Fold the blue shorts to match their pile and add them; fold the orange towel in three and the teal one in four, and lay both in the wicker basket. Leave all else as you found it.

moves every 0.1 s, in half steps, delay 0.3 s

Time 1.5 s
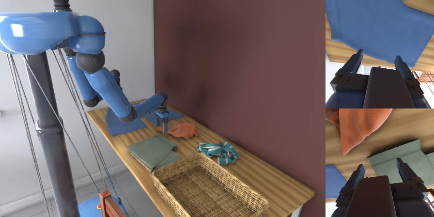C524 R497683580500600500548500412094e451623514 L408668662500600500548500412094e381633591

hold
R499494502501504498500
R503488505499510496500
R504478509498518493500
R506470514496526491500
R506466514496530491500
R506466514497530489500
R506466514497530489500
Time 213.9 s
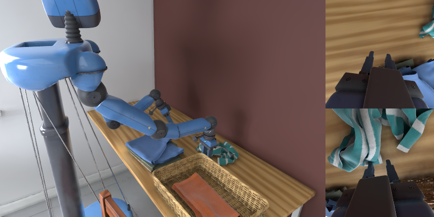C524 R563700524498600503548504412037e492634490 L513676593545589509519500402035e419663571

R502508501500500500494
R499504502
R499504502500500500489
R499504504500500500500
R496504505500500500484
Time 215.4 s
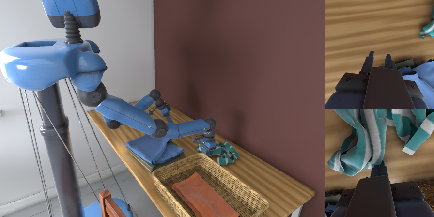C524 R562703527498600503548504412004e491633491 L513676593545589509519501402035e419663571

hold
hold
hold
R499486502 L499500502500502500500
R501468502 L497500503500506500500
R503448503501498498500 L496500505500510500500
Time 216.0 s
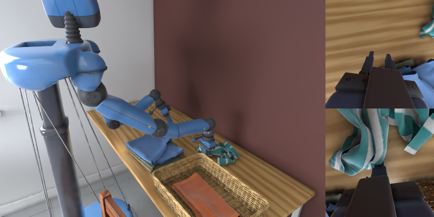C524 R562703527498600503548504412002e492633492 L513676593545589509519501402035e419663571

R504434501500494494500 L494498507500514500500
R505432504501486490500 L494498507500514500500
R507438506502480486500 L495500503500514500500
R507442506502478484500 L496500501500514500500
R507444506502478484500 L494500500500514500500
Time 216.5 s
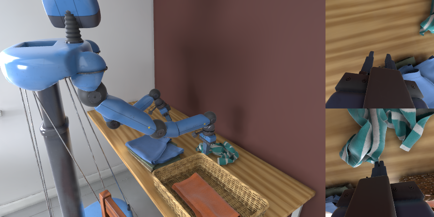C524 R563690528501600504551503414002e490635491 L512676594545589505510501400035e419663572

R507444506502478484500 L494500500500514500500
R506446508504478485500 L496500501500514500500
R504450507502478484500 L496498501500514500500
R505452505501478484500 L496498501500514500500
R507452506501480482500 L496500501500512500500
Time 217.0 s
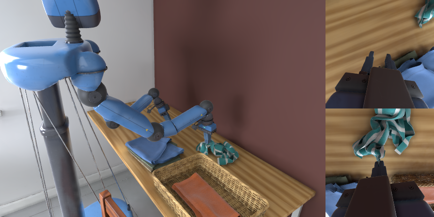C524 R565674530515599508568496427002e487638491 L510676595546589499496501400035e418664573

R507454504501480482500 L496500501500512500500
R507456504499480481500 L496500501500512500500
R505458504497480481500 L496500501500510500500
R505458505497480481500 L496500501500510500500
R507458504499480481500 L496498501500510500500
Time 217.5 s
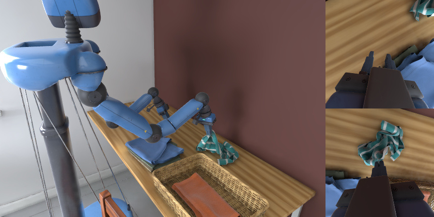C524 R567661531529595514580484442002e485640491 L509676595545589493483501401035e418663574

R507458504499480481500 L498498501500510500500
R505460504499480481500 L498500501500510500500
R505460504499480481500 L496500499500512500500
R505458504499480481500 L496500499500512500500
R505456505499480481500 L498500501500510500500
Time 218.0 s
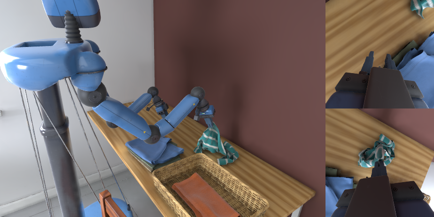C524 R568649533543588520585468458002e483642490 L509676595544589488474501404035e419663575

R503456505497480481500 L498498501500510500500
R503456505497482481500 L496498501500510500500
R503454505497482481500 L496500501500510500500
R505452505498484479500 L496500499500512500500
R505450505496486476500 L496498499500512500500
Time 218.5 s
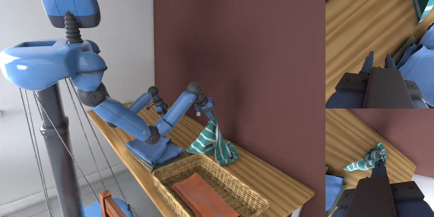C524 R569637534554579528584451475002e483642490 L508676595543589484463501407035e419663576

R503448505497488474500 L498498499500510500500
R503446505497488474500 L498500499500510500500
R503446505494488476500 L496500501500510500500
R502446507494488476500 L494500500500510500500
R502444507496488476500 L496500499500512500500
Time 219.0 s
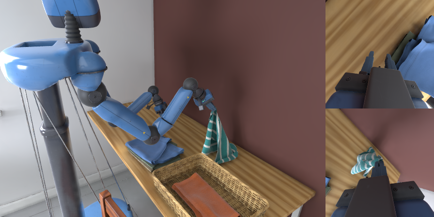C524 R570623535566567534574433488002e483642490 L507676595541589479454501411035e420662577

R502442507496488476500 L496500499500512500500
R502442507495488474500 L496498499500510500500
R500444506496488476500 L496498499500510500500
R499452504497490481500 L498500499500508500500
R499466502498494485500 L498500499500506500500
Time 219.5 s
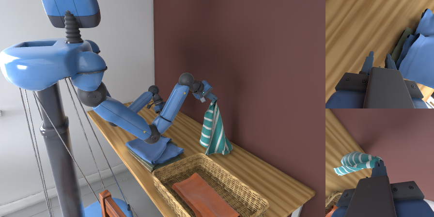C524 R571608537576552539557418500002e484641491 L506676595538589475445501417035e421662578

R499484502
R500496500
hold
R500500500
hold
